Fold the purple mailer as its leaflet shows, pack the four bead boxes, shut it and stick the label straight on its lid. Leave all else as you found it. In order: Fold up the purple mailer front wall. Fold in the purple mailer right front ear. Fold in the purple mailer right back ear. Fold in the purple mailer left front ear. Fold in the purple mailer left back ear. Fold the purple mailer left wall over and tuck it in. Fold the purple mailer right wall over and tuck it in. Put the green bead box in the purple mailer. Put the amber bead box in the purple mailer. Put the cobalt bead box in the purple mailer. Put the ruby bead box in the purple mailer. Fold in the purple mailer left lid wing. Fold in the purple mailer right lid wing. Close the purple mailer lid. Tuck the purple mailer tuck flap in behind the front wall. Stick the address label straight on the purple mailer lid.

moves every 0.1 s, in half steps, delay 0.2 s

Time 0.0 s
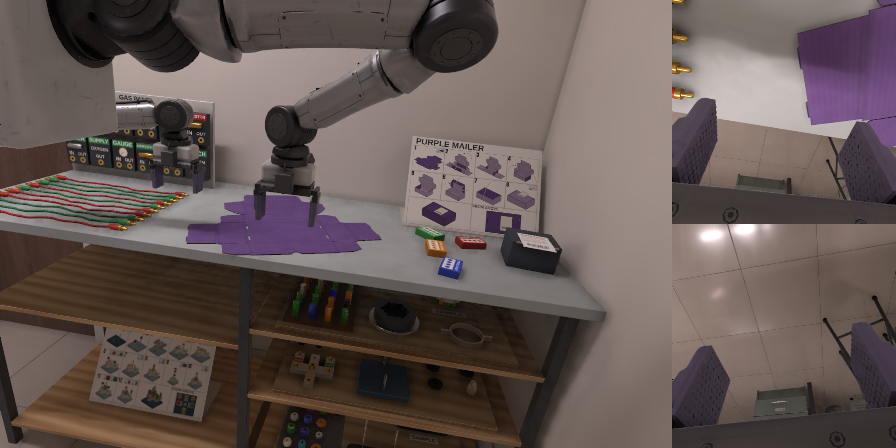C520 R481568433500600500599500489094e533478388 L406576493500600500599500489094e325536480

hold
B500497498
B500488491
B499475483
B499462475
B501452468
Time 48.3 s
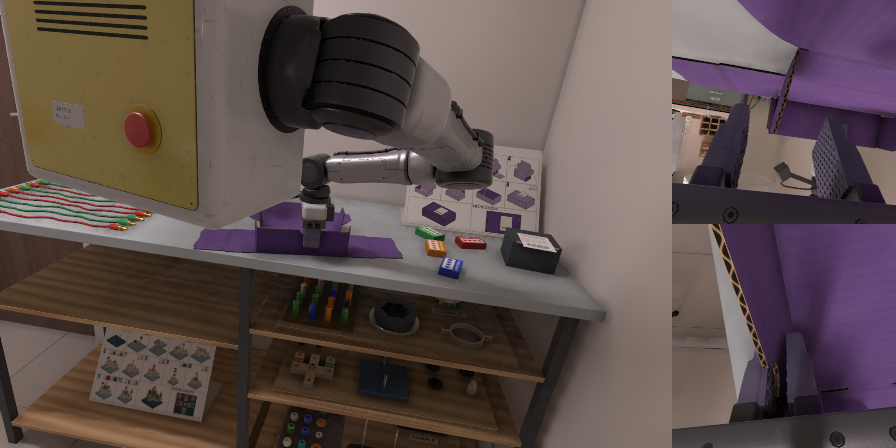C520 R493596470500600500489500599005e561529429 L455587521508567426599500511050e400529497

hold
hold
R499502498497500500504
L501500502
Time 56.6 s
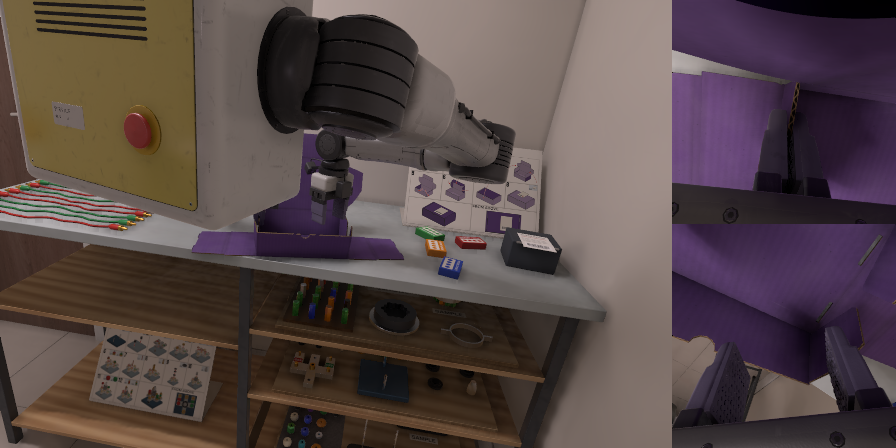C520 R503580476500600500572500569060e567525425 L458592492496594533599500512002e387520499

R521500519500536500500
R521500519500536500500
R521502519500534497500
R521504519500534497500e497494505
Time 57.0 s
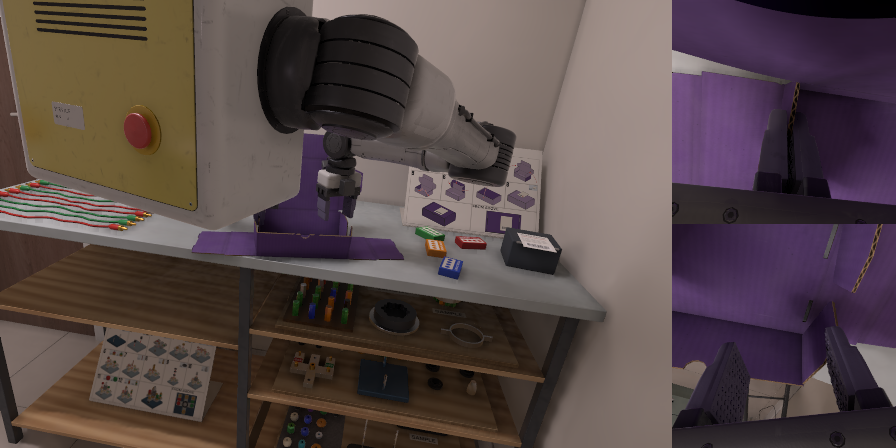C520 R507580481500600500588500547060e567525425 L458592492496594533599500512002e387520499

R519506518500536500500e497500503
R520508517500534500500e497506500
R517522514500520500500
R515532511
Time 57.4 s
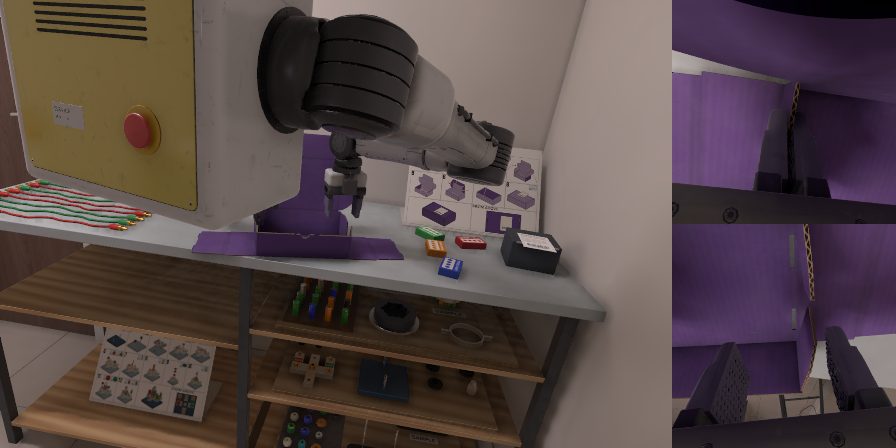C520 R511580485500600500598500522060e567526425 L458592492496594533599500512002e387520499

R510526505
hold
hold
hold
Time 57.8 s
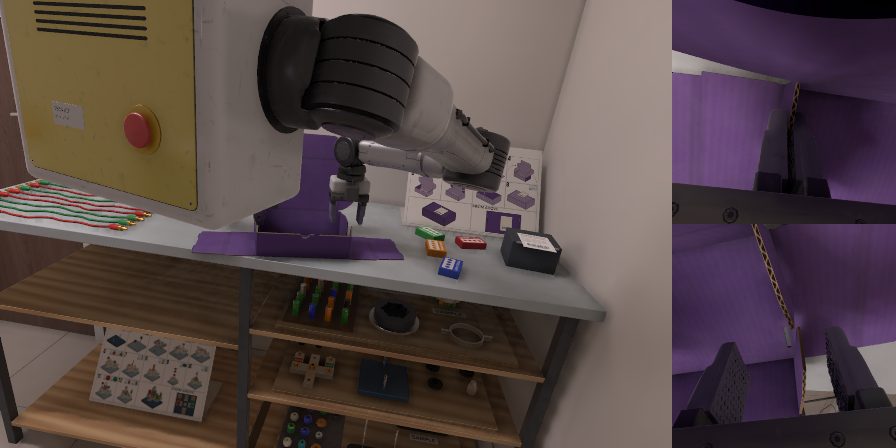C520 R514585488500600500599500513060e565528425 L458592492496594533599500512002e387520499

hold
hold
R505500496
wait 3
R503530497500502500497 L505522493493504501507
